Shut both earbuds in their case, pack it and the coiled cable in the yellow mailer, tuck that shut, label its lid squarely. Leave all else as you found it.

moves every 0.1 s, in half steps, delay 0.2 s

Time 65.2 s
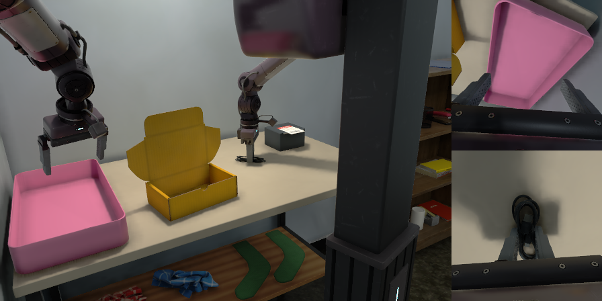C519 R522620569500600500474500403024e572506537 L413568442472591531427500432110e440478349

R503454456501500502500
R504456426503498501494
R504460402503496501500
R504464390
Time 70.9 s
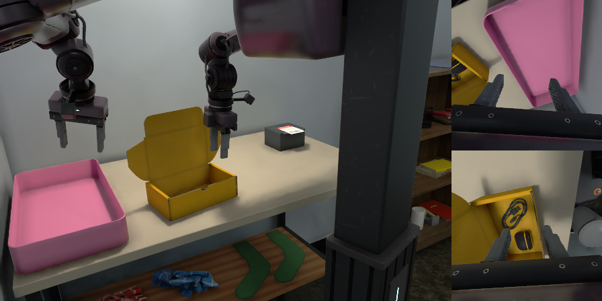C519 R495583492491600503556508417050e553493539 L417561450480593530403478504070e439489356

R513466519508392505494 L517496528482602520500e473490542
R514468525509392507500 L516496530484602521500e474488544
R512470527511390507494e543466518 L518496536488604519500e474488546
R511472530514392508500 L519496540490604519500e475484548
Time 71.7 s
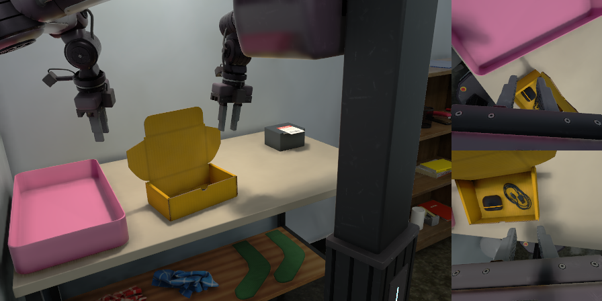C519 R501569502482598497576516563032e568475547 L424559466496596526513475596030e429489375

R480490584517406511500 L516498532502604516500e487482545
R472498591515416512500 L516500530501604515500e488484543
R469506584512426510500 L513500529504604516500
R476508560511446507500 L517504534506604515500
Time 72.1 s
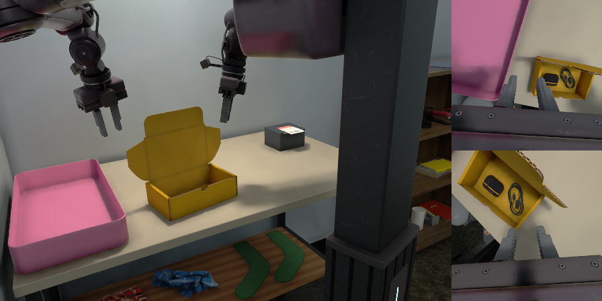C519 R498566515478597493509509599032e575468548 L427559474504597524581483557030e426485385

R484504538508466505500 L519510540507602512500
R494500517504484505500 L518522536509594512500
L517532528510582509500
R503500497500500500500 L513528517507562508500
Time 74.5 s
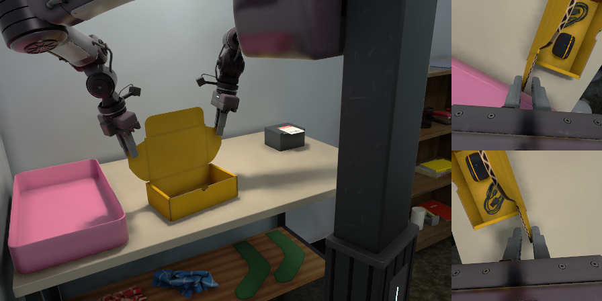C519 R493580528476597491465500594016e572473548 L434580486517597520577500437015e426491401

R501498497501500502497
L501498497500500500497
R504498499500500500497
hold
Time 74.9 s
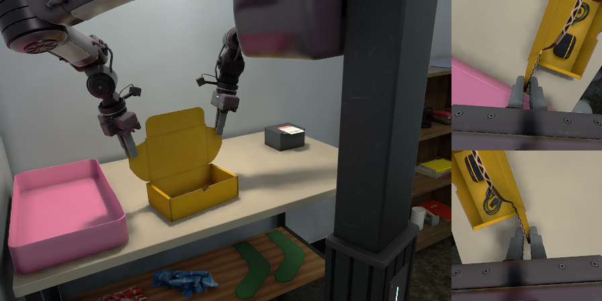C519 R493580528476597491465500594010e572473548 L434580486516597520577500437008e426491401

R503500501500500500497 L502498499
L502498499500500500497
hold
R504500499502504499500 L503498497500496500500
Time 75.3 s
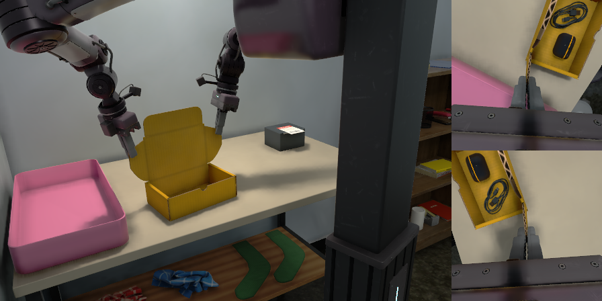C519 R493580528476597491464500593002e572473548 L434580486517597520577500437002e426491401

R505500492502518499500 L508498493498482501506
R508500482501536497506 L517498487496466501500
R507500474502550495500 L522498485496450501500
R507500472502558495500e474514495 L525498486496442501500
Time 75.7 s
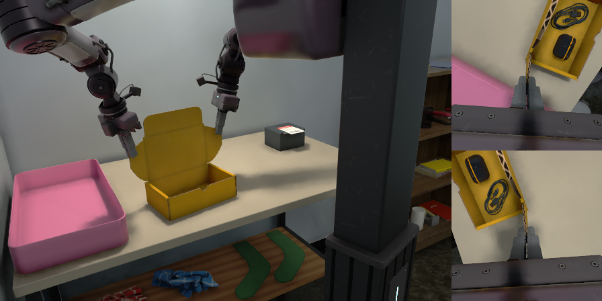C519 R493580527475597492469500595002e573473548 L435580486515597521581500441002e426491400

R502500471502562495500e468514495 L527498492496438501500
R498500473500564496500e460518491 L526498495496436501500
R495500474499562496506 L527500498496438501500
R493500477499562496500 L526500501497438499500
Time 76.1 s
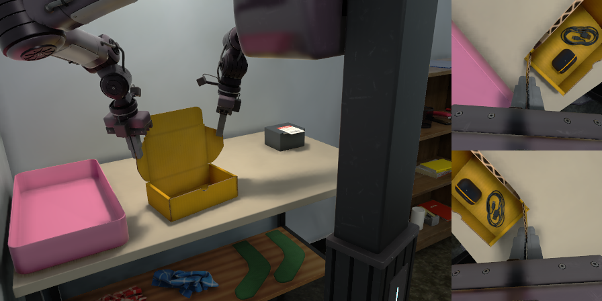C519 R494580522476597503511500599002e571476547 L440580483505597524598500479002e427493395

R489500476499562496500 L527500503497438499500
R487502477499562496500 L526500505497438499506
R486502480497560497500 L524500508497440499500
R489504481497554499500 L522502509499446498500
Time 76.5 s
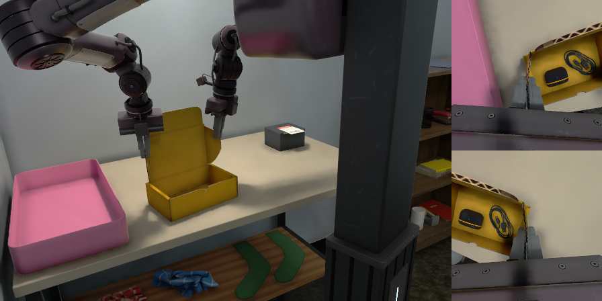C519 R492580517481597513556500583003e562481545 L445580483494597522596500527002e429497398

R504512475504532505500 L523512493507468502500e507510506
R519522470512512510500 L525522476514490508500
R527532464515502512500 L528532466517500511500
R527540464515500512506e486526486 L526538467517502511506
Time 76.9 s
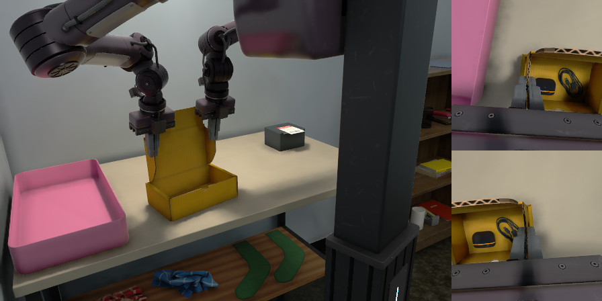C519 R490580513486597521583500556003e554485541 L449580484485597520579500561002e431501402

R523544470515500512500 L524544472516502509500
R519546476515498512500 L519546478516502509500
R515542482512498508500 L515542482514502510500
R512536487509498507500 L512536485511502507500
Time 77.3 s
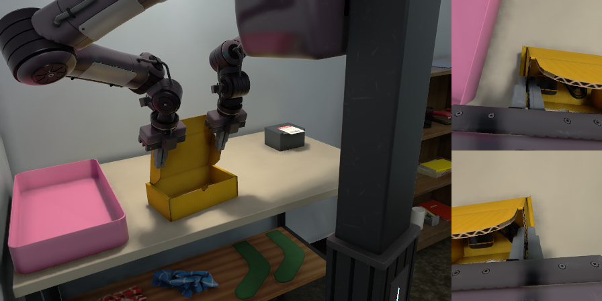C519 R495586506476591535583502555003e551491538 L454587477475591534579499561003e431502390

R508522493 L507524491505502502500
R505510496500500500500
hold
R502504499
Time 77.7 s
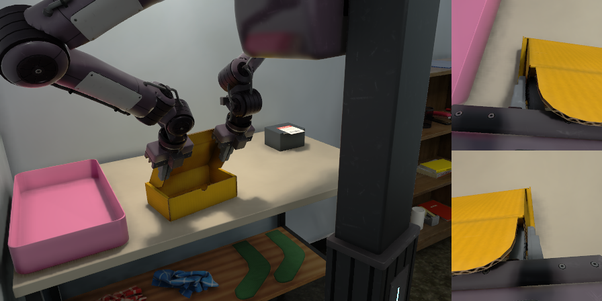C519 R497593503469585542583502556003e549496535 L456593474470585543579497561003e432501385

R502498499500500500500
hold
hold
hold
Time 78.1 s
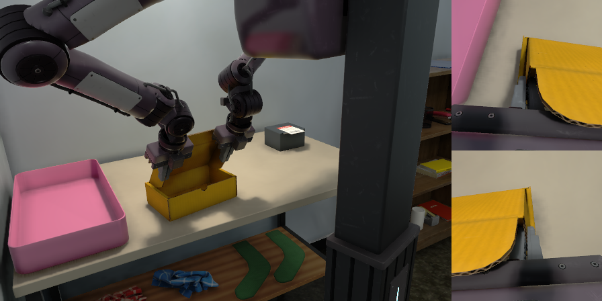C519 R497593503469585542583502556002e549497535 L456593474470585543579497561002e432501385

R502500499500500500520
hold
hold
hold
hold
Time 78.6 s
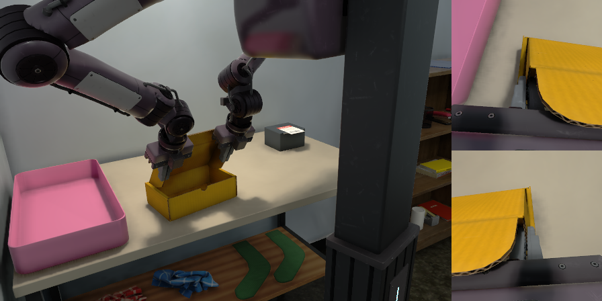C519 R497593503469585542583502556007e549497535 L456593474470585543579497561002e432501385

R502498499
hold
R508492493497500499500
R518482485497500497500
R529476487
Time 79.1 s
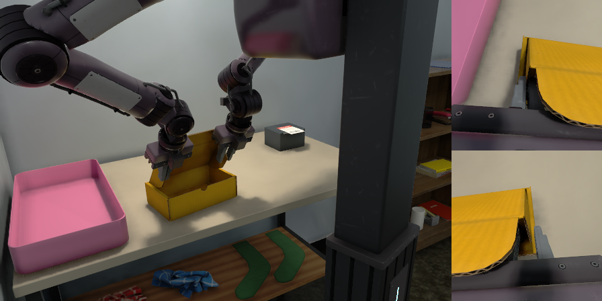C519 R497593503469585542583502556022e549497535 L456593474470585543579497561002e432501385

R538474492497500499500
R543476505493502503500
R541482519483504506504
R530486517466508511500e611436552
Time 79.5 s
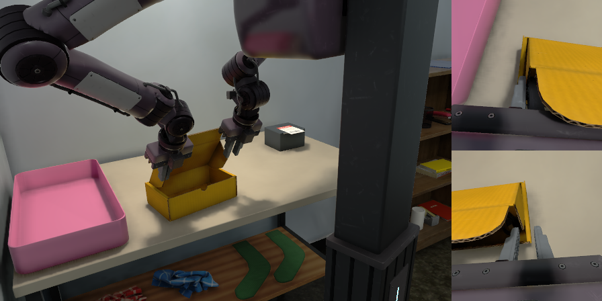C519 R503588501470587539583503556022e553497536 L456593474470585543579497561002e432501385

R510486509451514518500e631440541
R497482503444516521500e625452522
R490478502432518519500e629474503
R486474503419520517500e620488489
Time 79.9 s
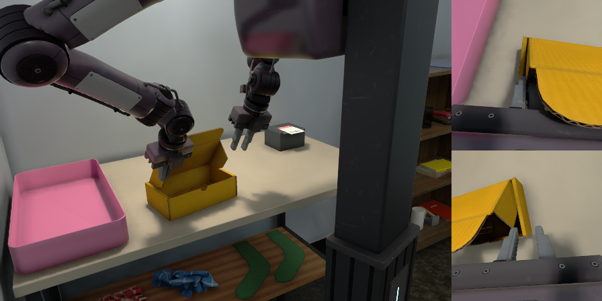C519 R508585504464592517586526544026e574486546 L456593474470585543579497561002e432501385

R485476501414522526500
R482478498417522541500
R484480497421520551500
R485478499421518551500
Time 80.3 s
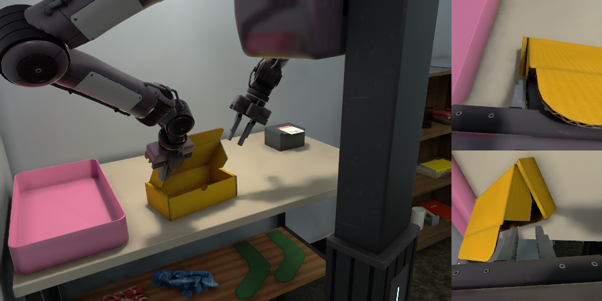C519 R505580504447580471582557505026e600482544 L456593474470585543579497561002e432501385

R487478500419512547500
R489480500422506544500
R496484500436502535500
R499490498455498523500
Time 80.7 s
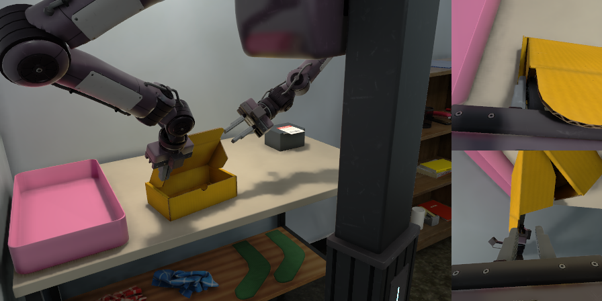C519 R501575504421529446556571457026e607491539 L456593474470585542579497561002e432501385

R501494497473498514500
hold
hold
hold
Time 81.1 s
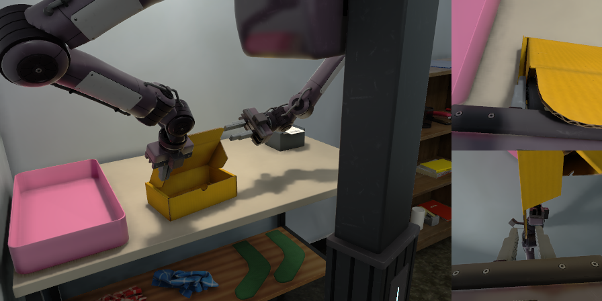C519 R501573504419499441545563437026e604505534 L456593474470585542579497561002e432501385

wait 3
R499498496
hold
hold
R499498498
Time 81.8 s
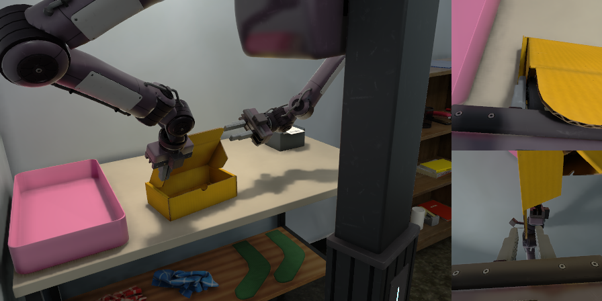C519 R501573504419499441545563437026e604505533 L456593474470585543579497561002e432501385

R490494495497500497500
R481492490495502493497
R475492486496502495500
R472494483497500497500e478506504
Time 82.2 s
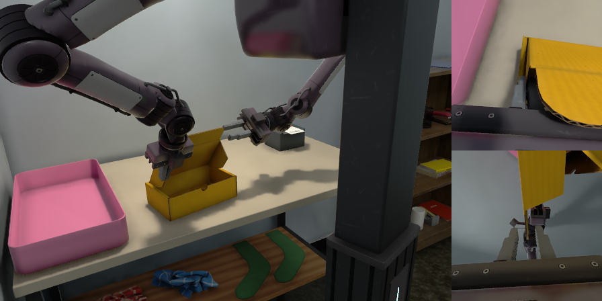C519 R499572504419499441546561436026e603505534 L456593474470585542579497561002e432501385

R474496482
R482498485
R492500490500500500497
R499498496
